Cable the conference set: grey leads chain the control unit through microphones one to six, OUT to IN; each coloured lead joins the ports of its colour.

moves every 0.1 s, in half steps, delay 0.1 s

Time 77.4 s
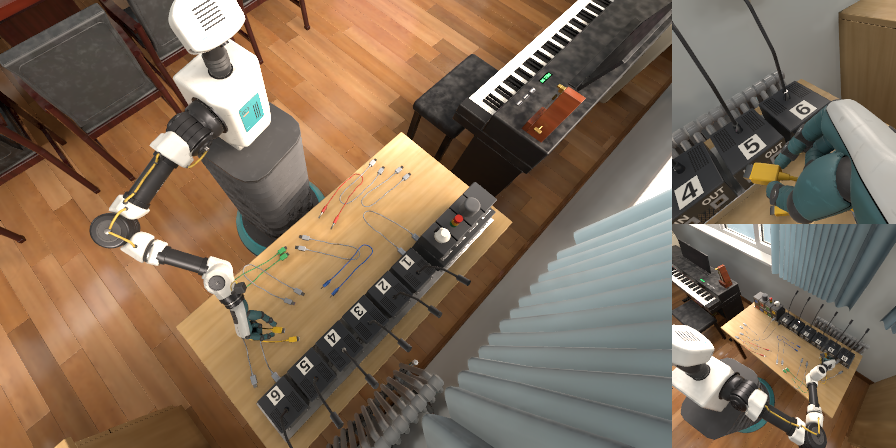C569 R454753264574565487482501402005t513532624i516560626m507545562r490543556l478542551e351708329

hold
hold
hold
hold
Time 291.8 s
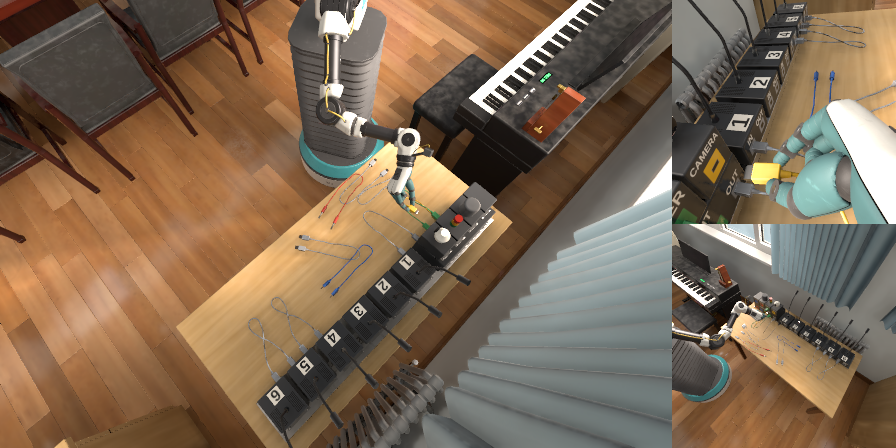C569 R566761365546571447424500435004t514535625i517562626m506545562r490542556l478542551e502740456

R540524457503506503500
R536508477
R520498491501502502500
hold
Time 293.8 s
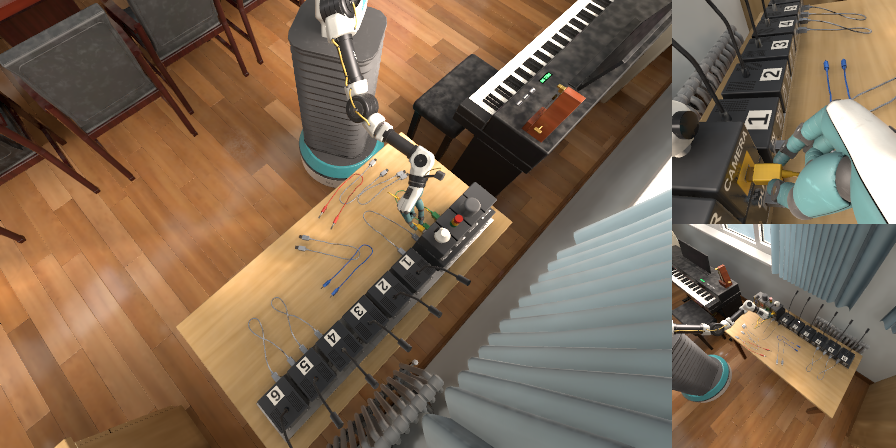C569 R575766354541570442417502444003t513535624i517562626m506545562r490542556l478542551e527740460

hold
R499496503498498501500
R496496506498496501500
R494496505501496497500t506523492r500501500
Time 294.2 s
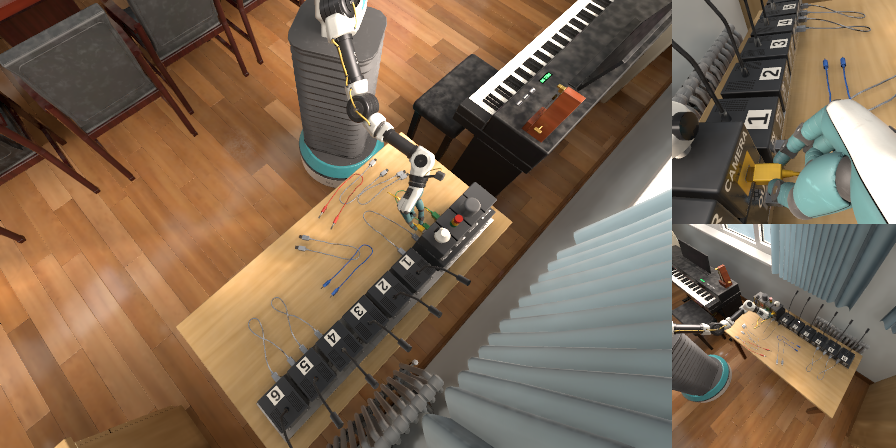C569 R575766354541570442418502444003t513535624i517562626m506545562r490542556l478542551e525740460

R495496503506498493500
hold
R500494500503500497500
R502494499502502499500
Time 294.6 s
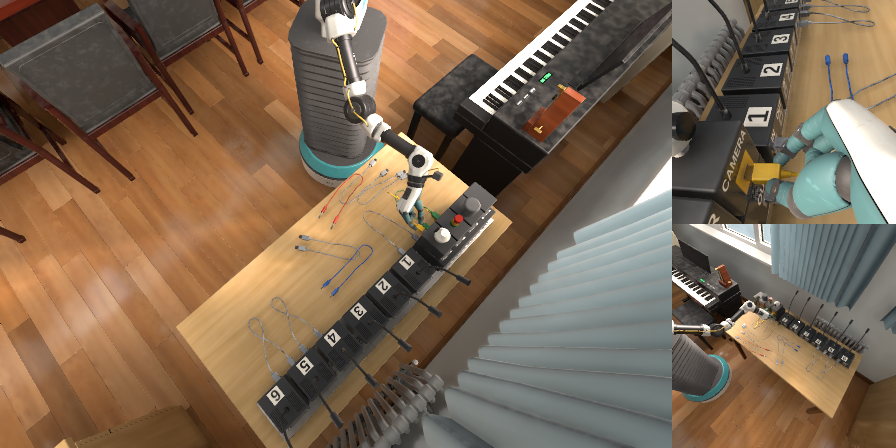C569 R575766354544570444418506442004t514535625i517562626m506545562r490543556l478542551e524740459

R504494498503504497500
R504496500
hold
hold
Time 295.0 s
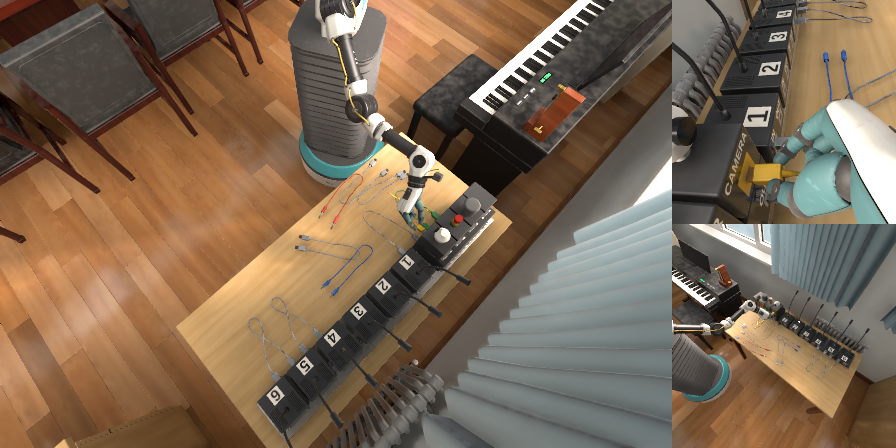C569 R575766354544570444417508444003t513535625i517562626m506545562r490543556l478542551e526739459

hold
R501496502
R500496504
R500496504500504500500
R500496504500508500500t507523491
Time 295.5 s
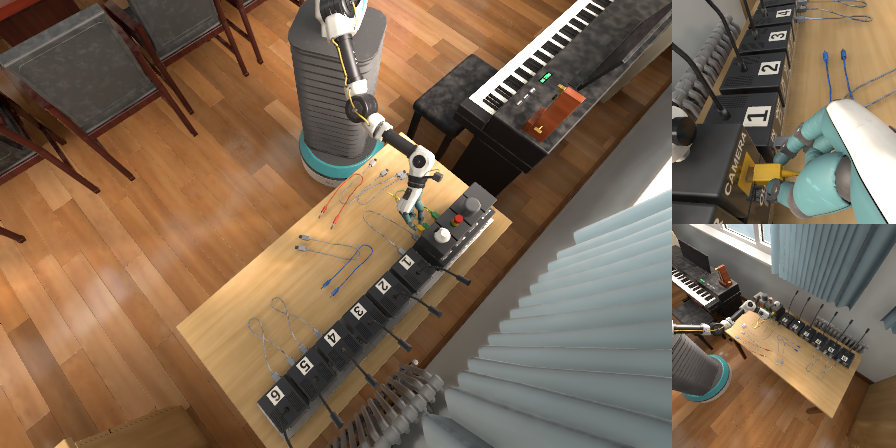C569 R575766354544570444417508444003t513535625i517562626m506545562r490543556l478542551e525739459

R501496502500508500500
R503496501
R502496499
R502496499
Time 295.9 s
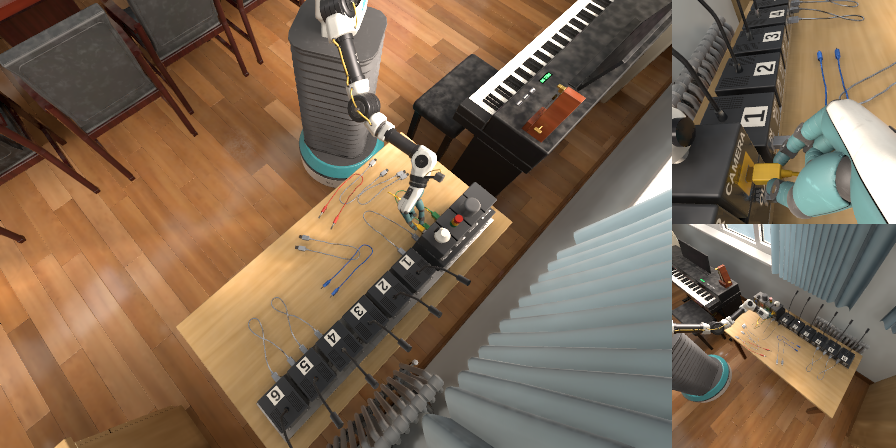C569 R575766354542571443415508448003t514535625i517562626m506545562r490543556l478542551e528738459

hold
hold
R504496498501504497500t507526490i503474489
R505494497503506497500t507528488i503472487
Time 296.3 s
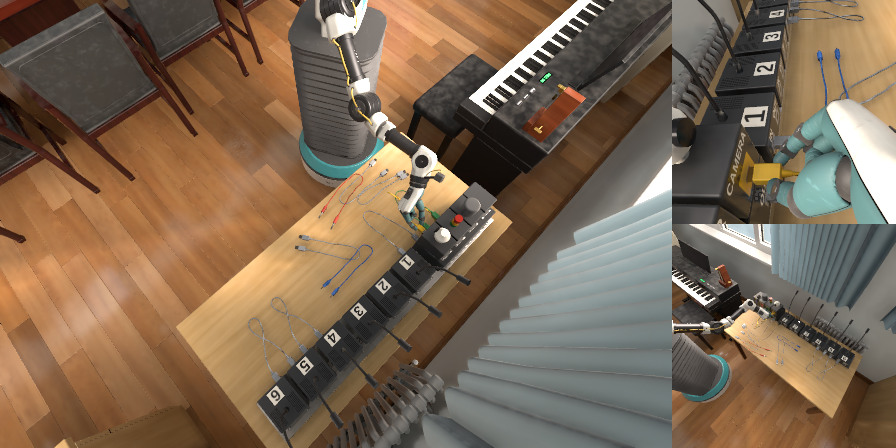C569 R575766354542571443415508448003t513535625i517562626m506545562r490543556l478542551e529738459

R507494497504510494500
R506496495504510494500i505472488
R510496493504510494500
R511496495504510494500t509528488
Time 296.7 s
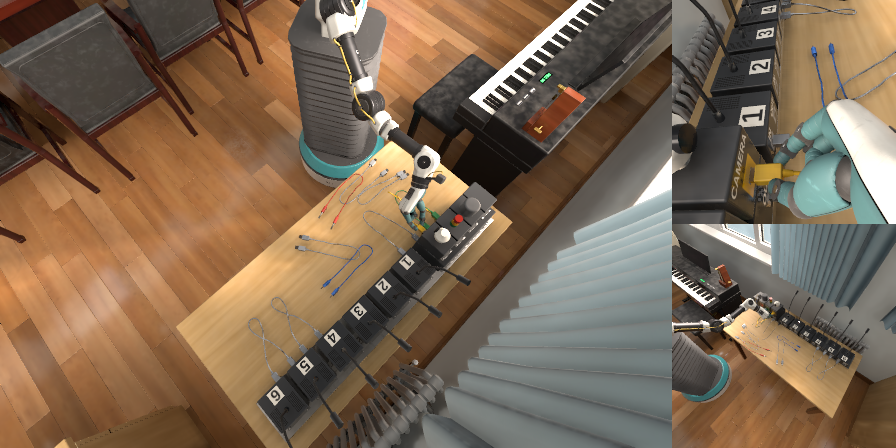C569 R576766353541571442413512453003t511536624i516562626m506545562r490543556l478542551e533735459

R513496494504510494500
R511496495502508495500
R511496495502506495500
R511498495501504497500t513527489
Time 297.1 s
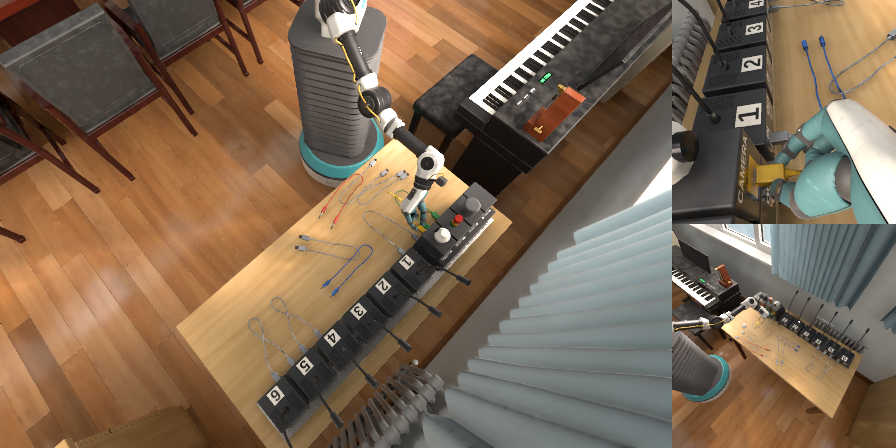C569 R577766353540571442410516459002t510537624i516562626m506545562r490543556l478542551e538731459

R507498497501504497500
hold
hold
hold
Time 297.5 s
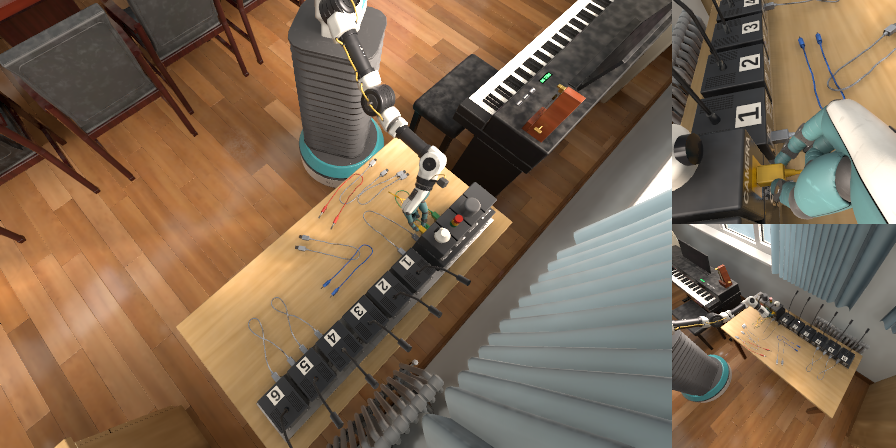C569 R577766352539571442410517461002t510537624i516562626m506545562r490543556l478542551e540729459

R504496500t508517495i502482494
R500496500t501503499i500497499
R498496501t500498500i500501500
R495494503t501496500i500503500
R491486509t502491500i500507499m500500502r500499501l500499501
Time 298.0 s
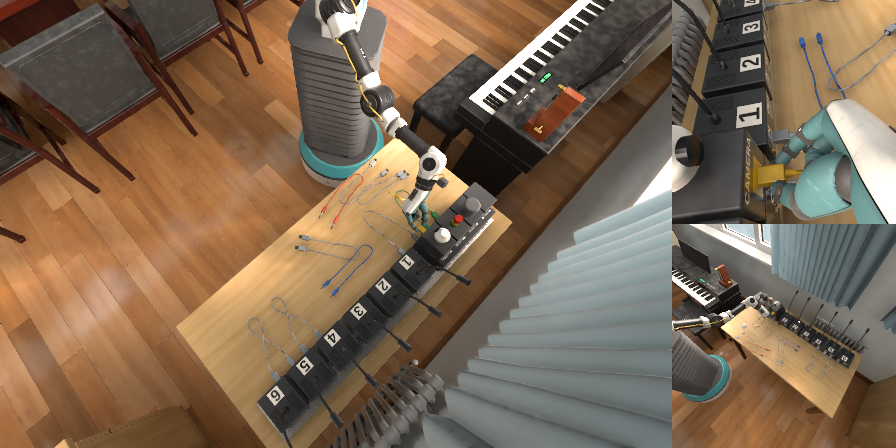C569 R577766352539571442410518461006t508534624i515565626m506545562r490543556l478542551e538730459

R485472516t505487500i500509499r500500503l500499504
R473452528t505491500i500504499m500499507r500499504l500499503
R461438540t503497500m500500506l501498503
R453430550i500498500m500500506r500497504l501498503
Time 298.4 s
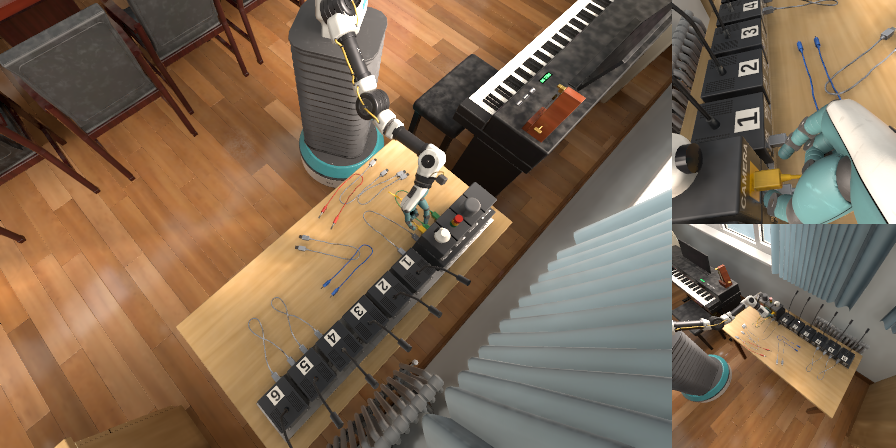C569 R574760355539571441410518461020t514523624i515572625m506544567r490542560l478540555e528736457

R450430554t501501500m500499505r500498504l501499503
R455440550r500498503
R464454541m500500502r500500502l501500502
R479474525m500500501r500500502
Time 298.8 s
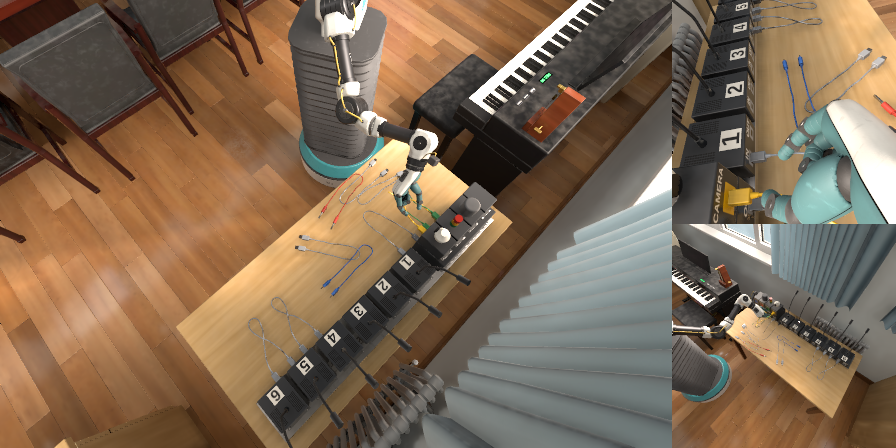C569 R565749364539571441410518461018t515524624i515571625m506543573r490539564l479539558e511736453

Rl500500501
Rr500501501
hold
hold
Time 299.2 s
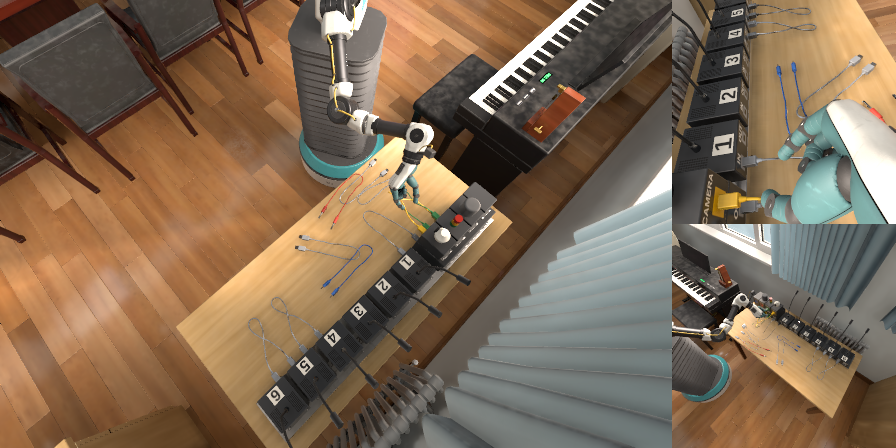C569 R563747366539571441410518461018t515524624i515570625m506543574r490540566l479538559e509735453

Rt500499501i500501501
Rt500493502i499509502
Rt500481502i499521501
Rt500471499i500528498
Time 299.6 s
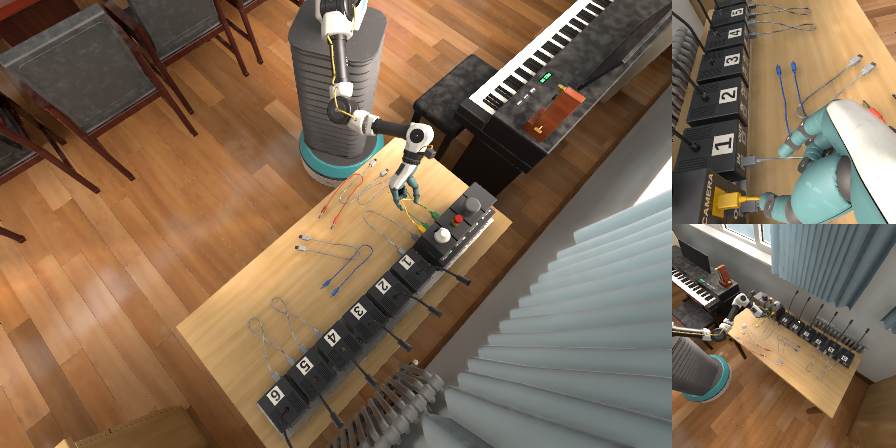C569 R563747366539571441410518461033t515515626i514582627m506543574r490540566l479538559e509735453

Rt501473497i501524497
hold
Rt500493498
hold
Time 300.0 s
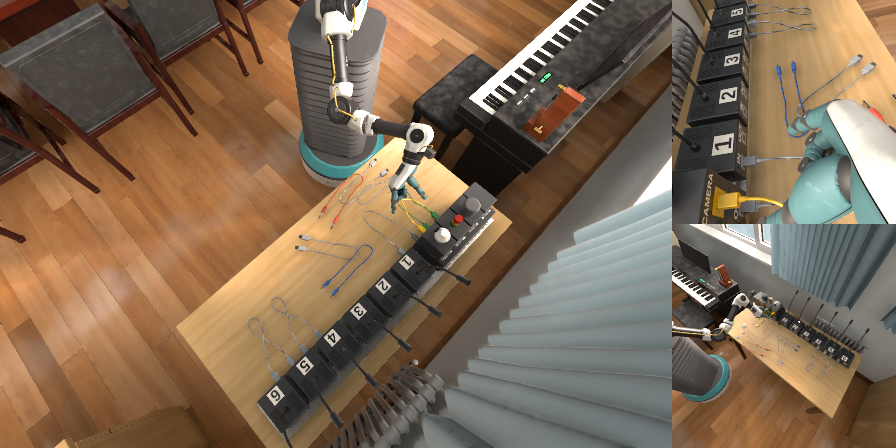C569 R563747366539571441410518461071t515489623i515605624m506543574r490540566l479538559e509735453

hold
hold
Rt500514501i500485501
Rt500517499i500483498
Rt500514496i500486494
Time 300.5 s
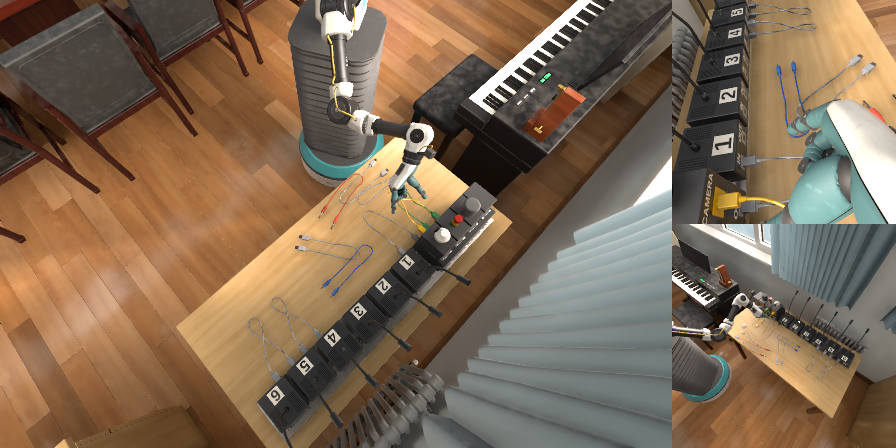C569 R563747366539571441410518461058t515496624i515595625m506543574r490540566l479538559e509735453

Rt500510490i501487483
Rt501511485i501489486
Rt501512487i501490491
Rt501513492i501490498
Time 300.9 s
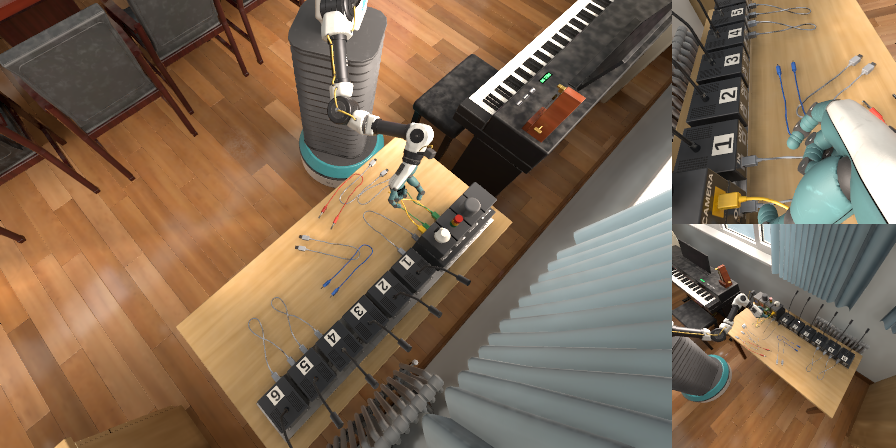C569 R563747366539571441410518461032t516514611i516577609m506543574r490540566l479538559e509735453

Rt500510498i500495500
Rt500503500i500495500
hold
Rt500499500
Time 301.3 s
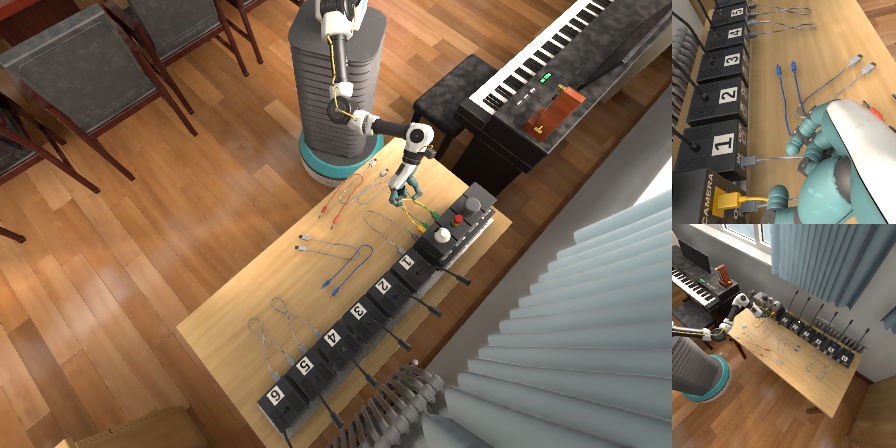C569 R563747366539571441410518461017t516524607i517569608m506543574r490540566l479538559e509735453

Rt500503500i500499500
Rt501504500
Rt500501499i500497499
Rt500501500i500499500
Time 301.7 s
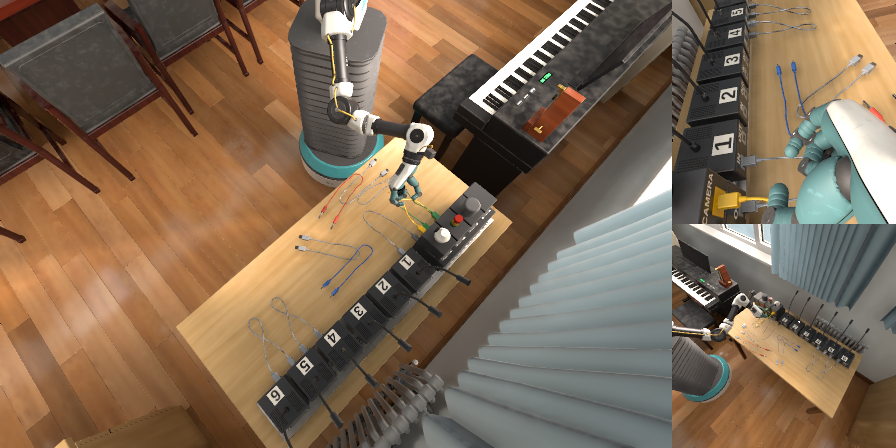C569 R563747366539571441410518461014t517526606i517566607m506543574r490540566l479538559e509735453

Rt500502499i500497499l500501500
Rt501501500i500501500
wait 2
B500499499
B501494493
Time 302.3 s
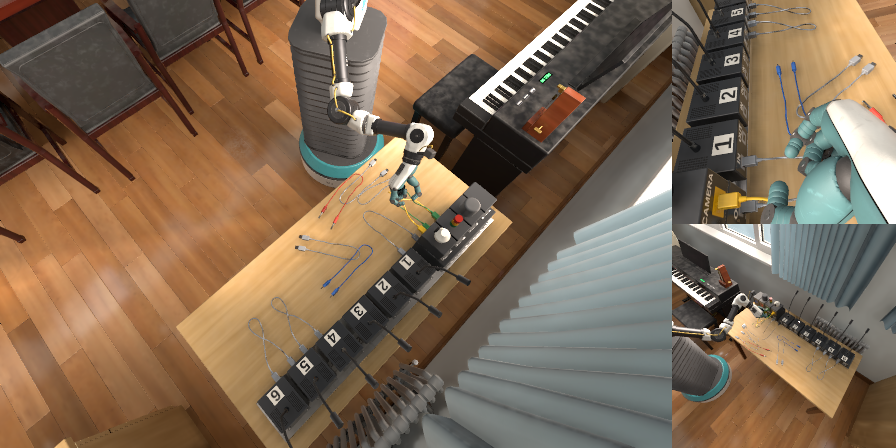C569 R563747366539571441410518461013t518527606i517567607m506543574r490541566l478539559e509735453

B502486485
B503477475
B504468466
R496498497500500500500 B505461458
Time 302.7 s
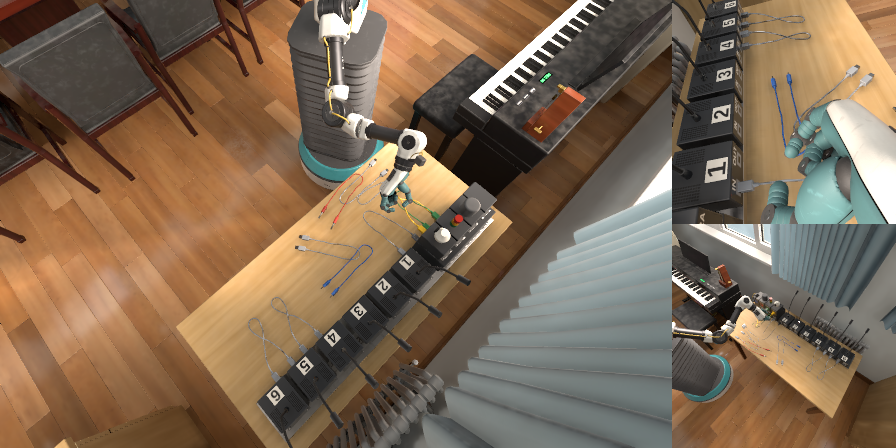C569 R549747355535571439407518467013t518527606i517567607m506543574r490541566l478539559e500735444

B505455452
B505450447
B506447443
R499494506 B506444440
